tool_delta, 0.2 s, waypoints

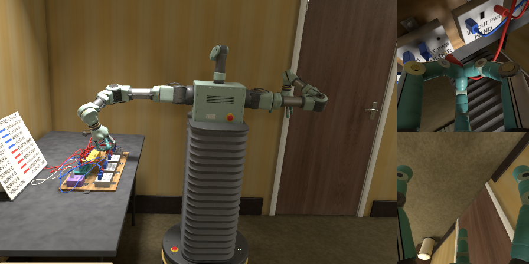R 582 412 2027, 0 100 0, -9 0 100, 142, tips 0 -82 147, 71 41 147, -71 41 147. L -438 587 1612, 34 87 35, -31 -25 92, 1, tips 0 8 134, 7 -4 130, -7 -7 134. Base. Camera 719, 2 27 96, 100 -7 0

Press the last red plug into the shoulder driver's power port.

R500500500 L510493521498499503499t500493495i497502498m509509492 B500500500
